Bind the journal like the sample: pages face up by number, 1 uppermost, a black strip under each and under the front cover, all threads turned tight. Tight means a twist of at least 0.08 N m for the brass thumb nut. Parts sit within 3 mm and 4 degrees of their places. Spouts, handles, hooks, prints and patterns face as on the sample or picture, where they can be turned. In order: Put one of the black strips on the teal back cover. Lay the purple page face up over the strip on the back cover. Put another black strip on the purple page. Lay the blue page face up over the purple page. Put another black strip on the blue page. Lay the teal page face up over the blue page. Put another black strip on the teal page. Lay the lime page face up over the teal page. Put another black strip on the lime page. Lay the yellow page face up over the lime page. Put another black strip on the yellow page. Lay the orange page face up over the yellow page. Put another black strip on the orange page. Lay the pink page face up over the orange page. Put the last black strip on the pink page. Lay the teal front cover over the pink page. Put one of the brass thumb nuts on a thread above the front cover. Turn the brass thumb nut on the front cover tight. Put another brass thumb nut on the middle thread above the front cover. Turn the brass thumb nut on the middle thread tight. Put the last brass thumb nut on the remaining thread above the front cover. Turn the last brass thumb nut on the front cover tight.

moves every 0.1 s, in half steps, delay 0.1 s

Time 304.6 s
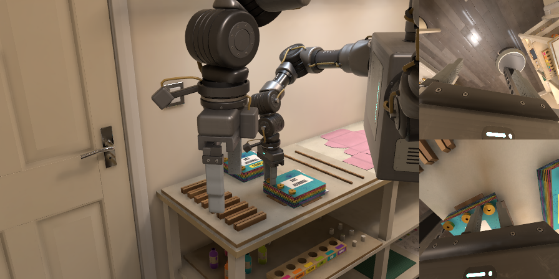C521 R547672586500600500454500589032e577571629 L501573387500600500526500596110e559493364

R500500500500398500500
R500500500500418500500
R500500500500452500500
R500500500
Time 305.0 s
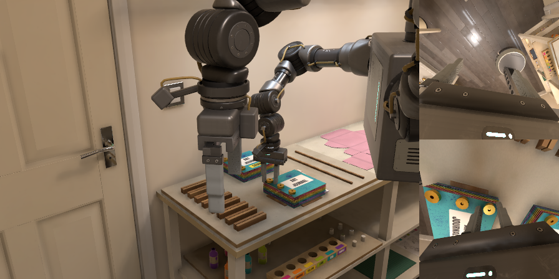C521 R547671586500600500409500542032e575569628 L501573387500600500526500596110e559493364

hold
R500500500500500500484
hold
hold
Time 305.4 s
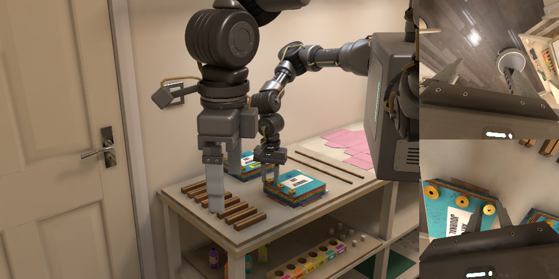C521 R547671586500600500408500539028e575569629 L501573387500600500526500596110e559493364

hold
R500500500500504500500
R500500500500524500493
R500500500500548500500
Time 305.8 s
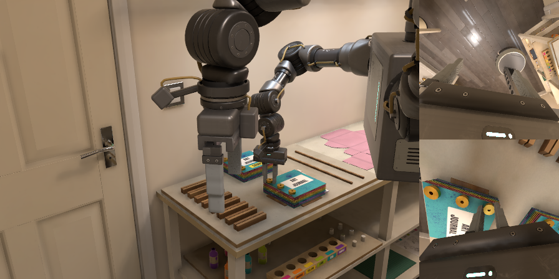C521 R547671586500600500409500541022e575569628 L501573387500600500526500596110e559493364

R500500500499578502500
R500500500499600502500e508504506
R500500500500610500500
R500500500500612500500
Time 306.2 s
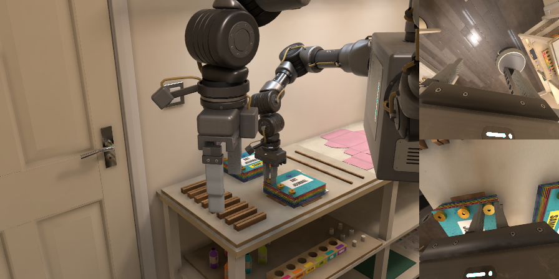C521 R547671586500600500447500585022e576570629 L501573387500600500526500596110e559493364

R500500500500614500500
R500500500500616500500
R500500500500614500500e505504503
R500500500500614500500
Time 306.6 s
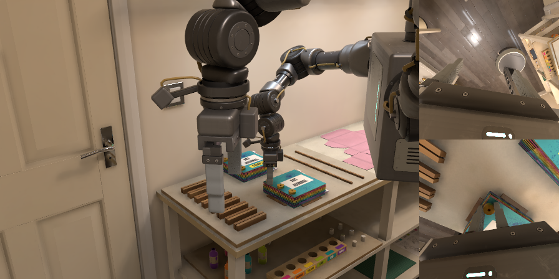C521 R547672586500600500524500597022e578573629 L501573387500600500526500596110e559493364

R500500500500614500500
R500500500500614500500
R500500500500614500500
R500500500500614500500e503508499
